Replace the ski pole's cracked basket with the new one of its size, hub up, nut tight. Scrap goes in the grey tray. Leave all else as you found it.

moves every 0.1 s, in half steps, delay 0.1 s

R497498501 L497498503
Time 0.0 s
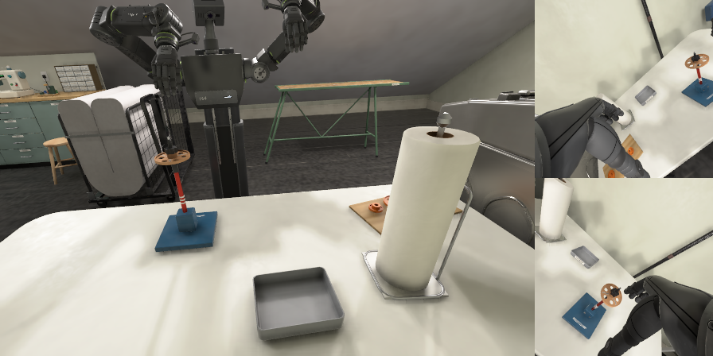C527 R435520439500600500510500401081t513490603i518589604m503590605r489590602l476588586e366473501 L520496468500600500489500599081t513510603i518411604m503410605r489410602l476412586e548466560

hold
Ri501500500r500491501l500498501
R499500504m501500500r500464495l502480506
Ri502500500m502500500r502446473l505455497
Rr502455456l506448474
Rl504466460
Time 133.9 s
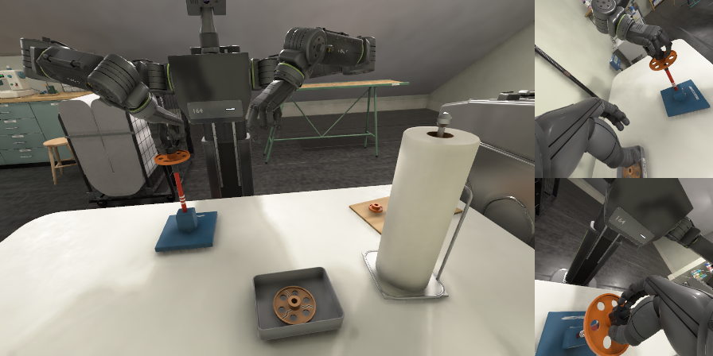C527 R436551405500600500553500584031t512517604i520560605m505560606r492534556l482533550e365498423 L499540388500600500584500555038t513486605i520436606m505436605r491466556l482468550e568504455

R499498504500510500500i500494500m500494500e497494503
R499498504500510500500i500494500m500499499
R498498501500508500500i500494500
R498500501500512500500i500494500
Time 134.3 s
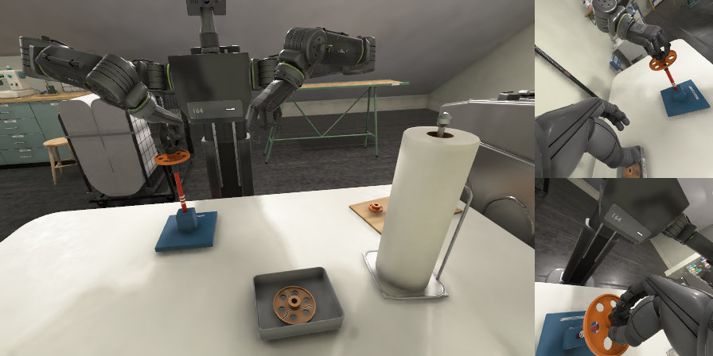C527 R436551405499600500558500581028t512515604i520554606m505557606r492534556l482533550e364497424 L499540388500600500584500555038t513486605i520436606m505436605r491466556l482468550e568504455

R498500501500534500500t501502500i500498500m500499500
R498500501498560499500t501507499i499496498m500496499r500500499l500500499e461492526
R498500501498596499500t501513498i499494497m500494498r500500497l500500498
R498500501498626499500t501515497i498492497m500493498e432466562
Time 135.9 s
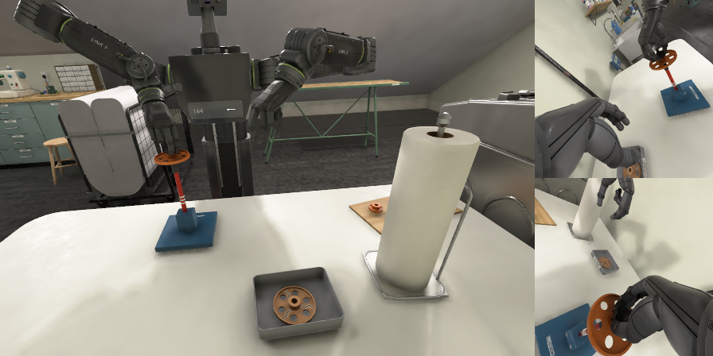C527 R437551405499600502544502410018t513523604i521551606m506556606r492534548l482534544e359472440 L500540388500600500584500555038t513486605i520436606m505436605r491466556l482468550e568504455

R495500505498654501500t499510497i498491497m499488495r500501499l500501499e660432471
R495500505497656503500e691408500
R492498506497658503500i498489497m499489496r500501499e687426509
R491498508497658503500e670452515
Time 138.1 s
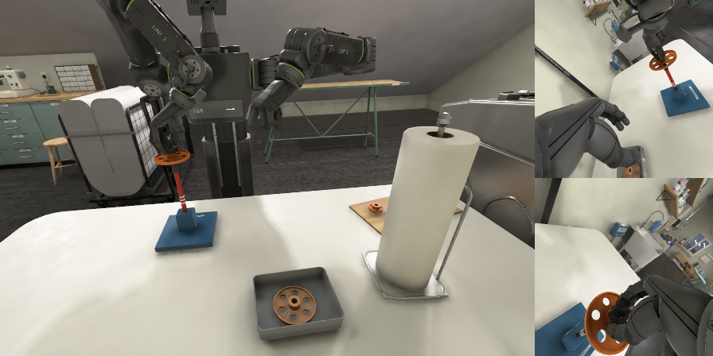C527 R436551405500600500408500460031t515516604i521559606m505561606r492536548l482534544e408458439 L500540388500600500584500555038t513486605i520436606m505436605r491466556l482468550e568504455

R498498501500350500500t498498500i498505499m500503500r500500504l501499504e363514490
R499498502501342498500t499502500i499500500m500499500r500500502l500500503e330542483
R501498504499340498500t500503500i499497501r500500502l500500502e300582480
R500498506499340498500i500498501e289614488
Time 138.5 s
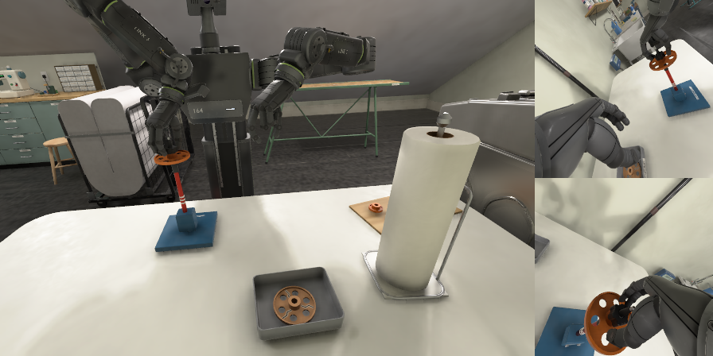C527 R436551405500600502467502405041t513512604i520566605m505565605r492535553l482533548e389459438 L499540388500600500584500555038t513486605i520436606m505436605r491466556l482468550e568504455

R499498504497340497500l500500501e299636503
R496498501497344497500r500500502l500500501e336624520
R494500500497354497500
R494498498497362497500e420584519
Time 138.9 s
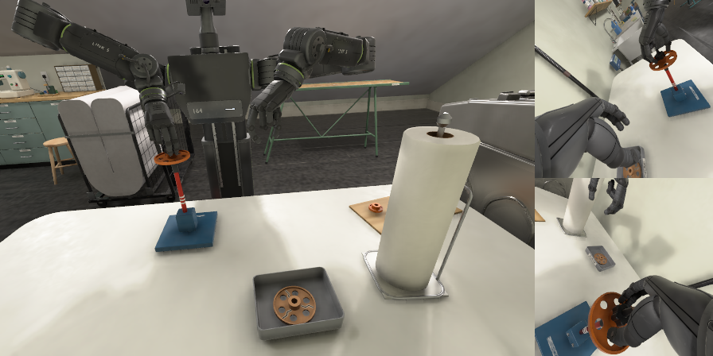C527 R436552405498600503553503415039t513514604i520565606m505565605r492534555l482533549e358477437 L499540388500600500584500555038t513486605i520436606m505436605r491466556l482468550e568504455

R499496498497368495500e448588500
R501496496500368494500
R499498498500364494500
R500498500502356494500
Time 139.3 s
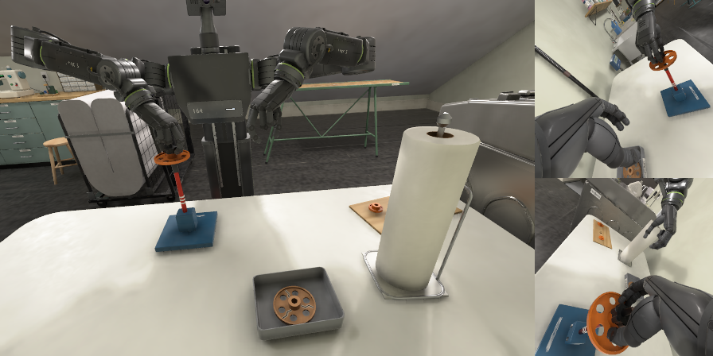C527 R436552405497600500596503473039t513514604i520565606m505565605r492534555l482533550e348490439 L499540388500600500584500555038t513486605i520436606m505436605r491466556l482468550e568504455

R501498502504348495500e552562434
R503496503504344495500
R505496504504364495500e581520436
R505496505503410497500
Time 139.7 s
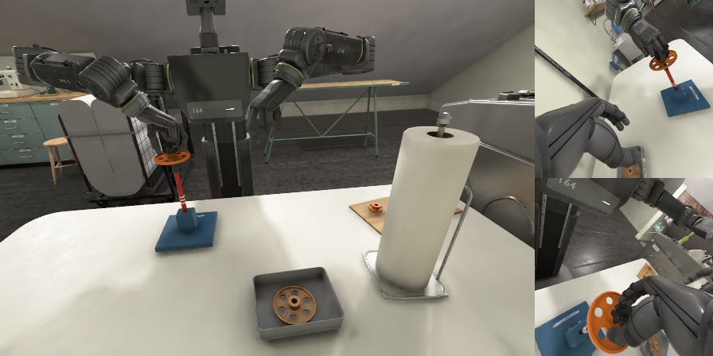C527 R435552404498600499585502552039t513514604i520565606m505565605r492534555l482533550e353501430 L499540388500600500584500555038t513486605i520436606m505436605r491466556l482468550e568504455

R503496505502454499500
hold
hold
hold
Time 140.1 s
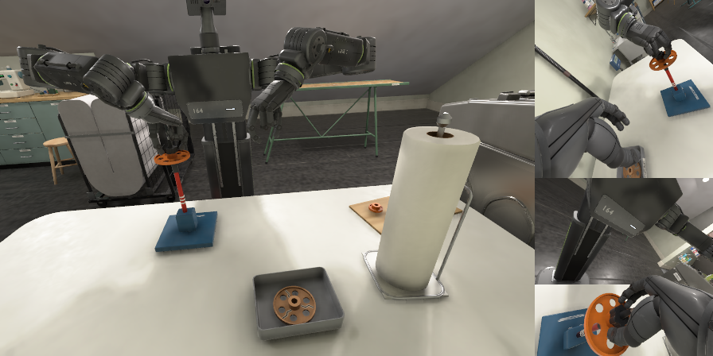C527 R436551405500600499567501574039t513514604i520565606m505565605r492534555l482533550e360502425 L499540388500600500584500555038t513486605i520436606m505436605r491466556l482468550e568504455

R499500502500502500500t500502500i500497500m500498500
R499500502500506500500t500505500i500494500m500495500
R499498502500508500500
R499498504500508500500t500504500i500494500m500495500
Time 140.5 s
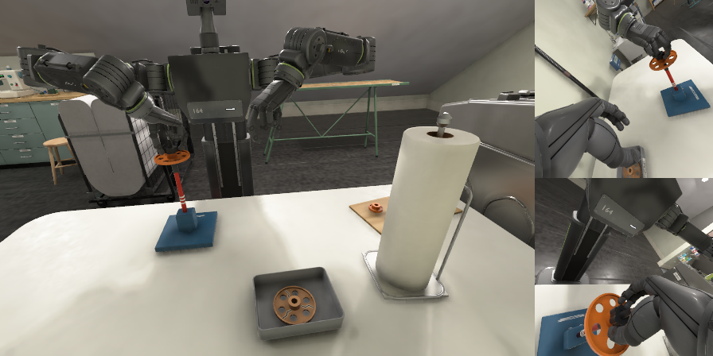C527 R436551405499600500568501574033t513516604i520561606m505562605r492534555l482533550e360502424 L499540388500600500584500555038t513486605i520436606m505436605r491466556l482468550e568504455

R499498504500510500500t500504500i500494500m500495500
R499498502500510500500t500504500i500494500m500495500
R498498501500510500500t499500500i500498500m501500500
R498500501500514500500t501508498i499496498m500497498r500500499
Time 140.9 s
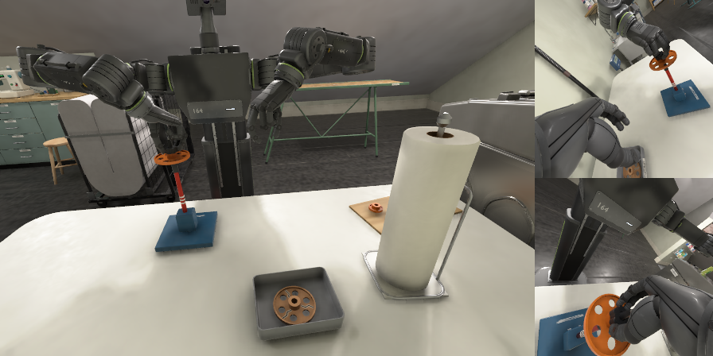C527 R436551405499600500571501570026t512519605i520556606m505558606r492534555l482533550e359502425 L499540388500600500584500555038t513486605i520436606m505436605r491466556l482468550e568504455

R498500501500534500500t502516496i499492497m500493497r500500497l500500498
R498500501500560500500t503521494i498489496m499489496l501500498e463488529
R498500501500598500500
R498500501498626499500i498488497r500500498l501501498e439460562
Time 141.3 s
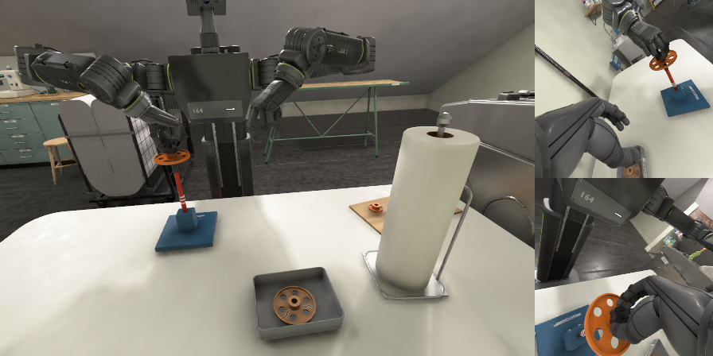C527 R436551405499600500585501553023t512521604i520556605m505558605r492534553l482533548e356501427 L499540388500600500584500555038t513486605i520436606m505436605r491466556l482468550e568504455

R498498501499638498500m500489496r500500498
R497498503499638496500i499487496r500500498l500500498
R497498503499634496500r500500498l500500498
R496498505499628496500e505440526
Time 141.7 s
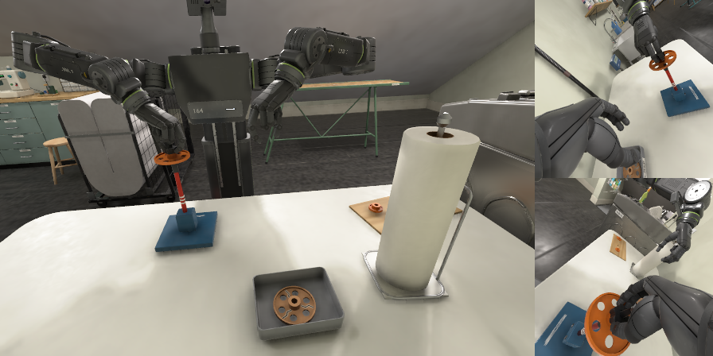C527 R436551405498600500598502481023t513522604i521557605m505558605r492534551l482534546e348493436 L500540388500600500584500555038t513486605i520436606m505436605r491466556l482468550e568504455

R496498505499626498500r500500498l500500498e514470502
R496498505499636498500
R496498505497648497500
R498498506496656499500i497486496r500501499l500501499e614434449
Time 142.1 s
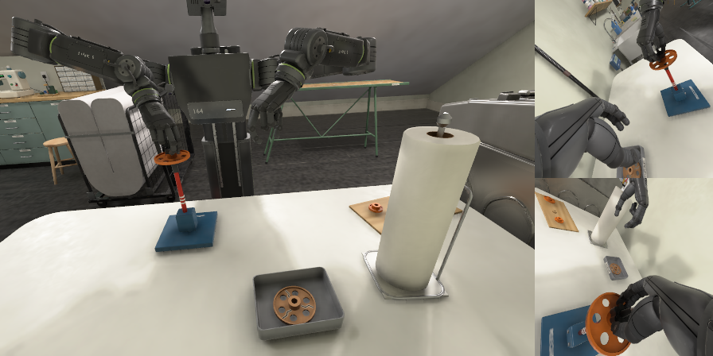C527 R436551405498600503561503420023t512523604i521558605m505559605r492534549l482534544e350486438 L500540388500600501584500555038t513486605i520436606m505436605r491466556l482468550e568504455

R498498506496658499500e664388466
R498500506496660501500e707356496
R496498505496660505500t504516495i498485496m499487496r499501499e726360525
R495498505496658505500e701408526
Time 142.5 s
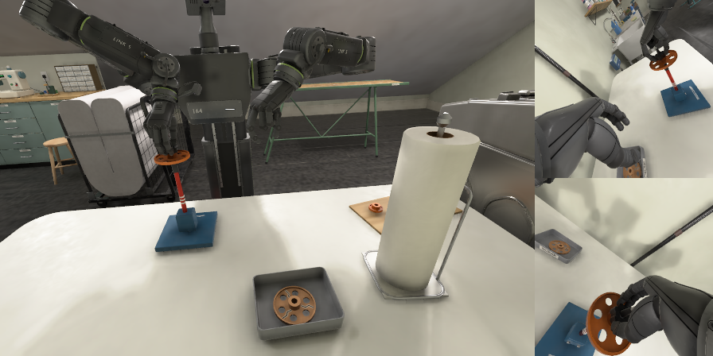C527 R437552405502600503478503402023t512523604i520558605m505559605r492535548l482535543e371472433 L499540388500600501584500555038t513486605i520436606m505436605r491466556l482468550e568504455

R495498505496648505500e662454517
R496498507497606503500
R499498504498560501500t508518494m500491496
hold
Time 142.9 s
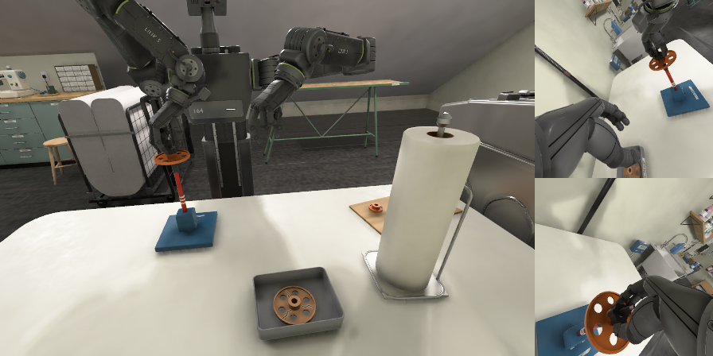C527 R436552405501600500419501442019t508523603i522555605m505555605r491536547l482535543e398460436 L499540388500600500584500555038t513486605i520436606m505436605r491466556l482468550e568504455

Rt512518495m500492497
hold
Rt514518494
R497498503500510500500t514522492i496486495m499489496e515496504
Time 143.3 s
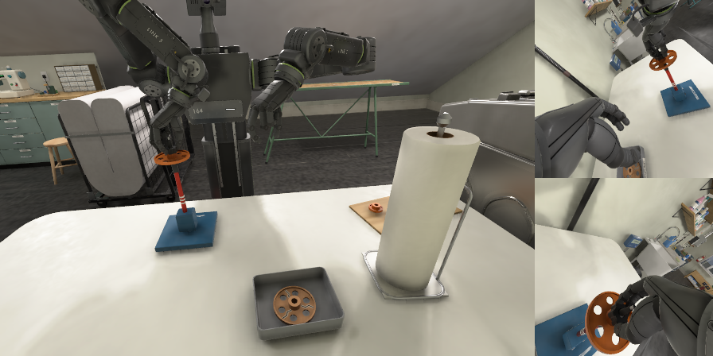C527 R436552405501600500415501447019t507524603i522554605m505556605r491536547l482535543e401460436 L499540388500600500584500555038t513486605i520436606m505436605r491466556l482468550e568504455

R497498503500526500500t515523491m499489495e531492509
R497498503500540500500i496485494e539494509
R497498503500550500500t516523491
R497498503500554500500e534506497
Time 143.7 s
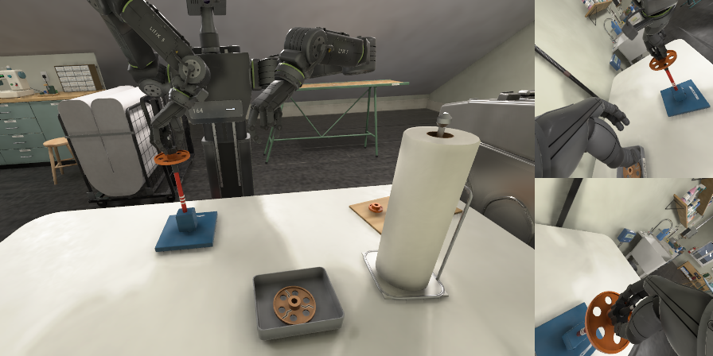C527 R436552405501600500409501458019t507524603i522554605m504556604r491536547l482535543e404459438 L500540388500600500584500555038t513486605i520436606m505436605r491466556l482468550e568504455

R497498503500556500500
R497498503500550500500t518524490m500488495e526508495
R497496503500540500500
R496496505500526500500
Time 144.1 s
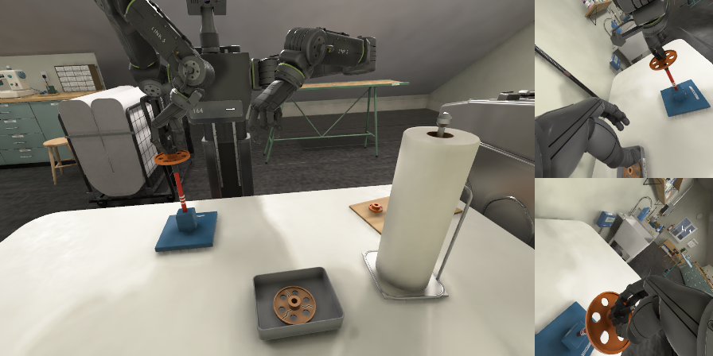C527 R436552404501600500401501485018t505524603i523553605m505556605r491536547l482535543e409460437 L500540388500600500584500555038t513486605i520436606m505436605r491466556l482468550e568504455

Ri495485494
hold
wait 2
R496498505500502500500t512512497i496492497m500493497
R496498505500500500500t499500500i499500500m500499500
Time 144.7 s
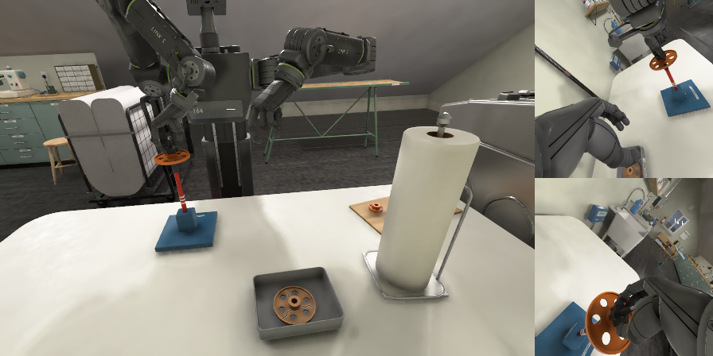C527 R436552404501600500400501492018t504524603i523553605m505557605r491536547l482535543e410460437 L500540388500600500584500555038t513486605i520436606m505436605r491466556l482468550e568504455

R496496505500496500500t500499500i500501500m500501500
R496496505500490500500t501498500i500502500m500502500
R496498505500470500500t502498500i500502500m500502500
R496498505500444500500t502497500i500502500m500503500
R497498503500406500500t505491501i500509500m500508500r500500501l500500501
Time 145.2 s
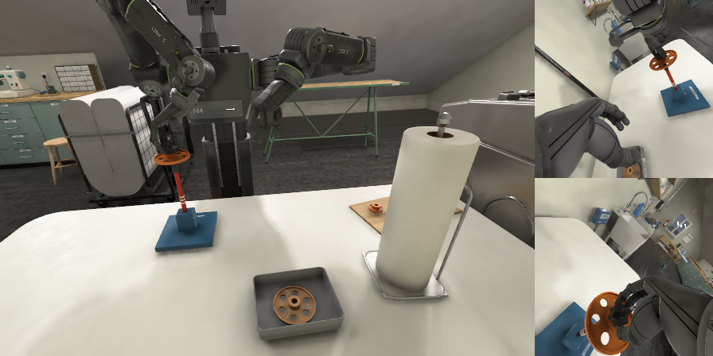C527 R436551405501600500401501486023t503522603i524556605m505559605r491536547l482535543e409459438 L499540388500600500584500555038t513486605i520436606m505436605r491466556l482468550e568504455

R497498503500374500500t506492501i497511500m500506500r500498505l500498505e428486511
R499500504500354500500t507495501i497508500m500503500e385506494
R499500504500350500500i497502500r500499503l500499502
R501498504498372499500r500500502l500500501e371526492
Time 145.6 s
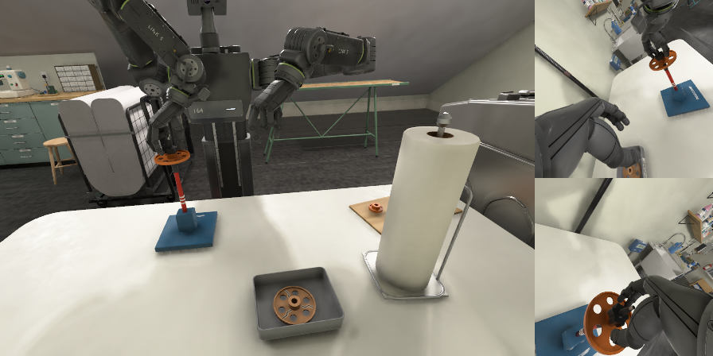C527 R436551405500600501427501432039t509514604i522566605m505565605r491534551l482533547e400457439 L500540388500600500584500555038t513486605i520436606m505436605r491466556l482468550e568504455

R501498504498402499500t502500500l501500501e388536491
R501498504498440499500r500500502
Rr500500502l501500501
Rl500500502
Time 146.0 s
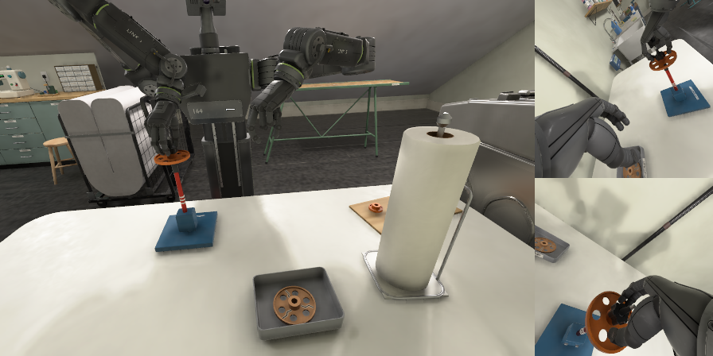C527 R436551405500600501479500402038t512514604i520565605m505565605r491534553l482533548e381462438 L499540388500600500584500555038t513486605i520436606m505436605r491466556l482468550e568504455

Rr500500502
hold
hold
R498498501501502498500t500504500i500495500m500496500
R498498501501506498500
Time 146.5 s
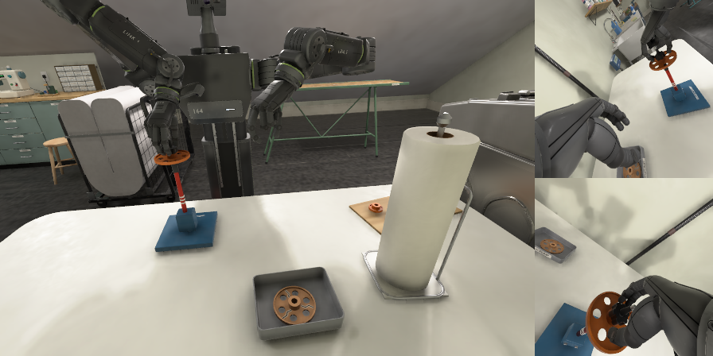C527 R436551405500600500484500401038t512514604i520565605m505565605r491534556l482533550e379462438 L499540388500600500584500555038t513486605i520436606m505436605r491466556l482468550e568504455

R498498499500508500500i500495500m500496500
R498500501500510500500t500504500i500495500m500496500
R499500502500510500500m500496500
R499500502500510500500i499500500m500496500
